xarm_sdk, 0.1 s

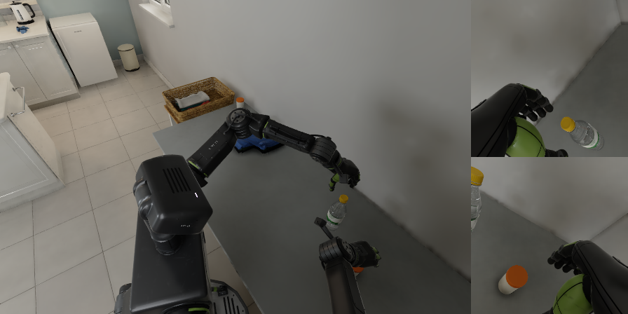R 571 -67 1006, 16 1 -99, 98 10 16, 82, tips 15 -2 124, 21 94 126, 4 95 126, -12 95 122, -27 93 108. L 616 150 1114, 6 0 -100, -100 -1 -6, 59, tips 15 -10 125, 21 -84 126, 4 -84 126, -13 -84 122, -28 -86 109. Base. Camera 135 -314 1811, 14 70 -70, 98 -21 -2
right.set_servo_cartesian([571.3, -66.7, 1006.3, 170.7, 0.4, 95.6])
right.set_gripper_position(722)
right.move_thumb(15.2, -1.8, 124.1)
right.move_index(20.7, 94.5, 125.7)
right.move_middle(4.2, 95.1, 125.7)
right.move_ring(-12.3, 95.4, 121.9)
right.move_little(-27.3, 93.4, 107.6)
left.set_servo_cartesian([615.8, 149.9, 1113.9, -176.5, 0.0, -89.2])
left.set_gripper_position(520)
left.move_thumb(14.7, -10.0, 124.6)
left.move_index(20.8, -83.7, 125.6)
left.move_middle(3.7, -83.6, 125.6)
left.move_ring(-12.9, -84.0, 121.8)
left.move_little(-27.5, -86.4, 109.2)
base.move(0.0, 0.0, 0.0)

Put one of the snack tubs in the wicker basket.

right.set_servo_cartesian([589.3, -59.0, 988.2, 171.3, 0.6, 96.5])
right.set_gripper_position(720)
right.move_thumb(15.3, -1.7, 124.2)
right.move_index(20.7, 94.7, 125.6)
right.move_middle(4.3, 95.2, 125.7)
right.move_ring(-12.0, 95.5, 121.6)
right.move_little(-27.2, 96.7, 106.5)
left.set_servo_cartesian([628.4, 153.0, 1100.4, -177.4, -0.3, -88.6])
left.set_gripper_position(522)
left.move_thumb(14.9, -9.6, 124.6)
left.move_index(20.8, -83.9, 125.6)
left.move_middle(3.8, -83.8, 125.6)
left.move_ring(-12.9, -84.2, 121.8)
left.move_little(-27.4, -86.4, 109.2)
base.move(-0.1, 0.0, 0.0)
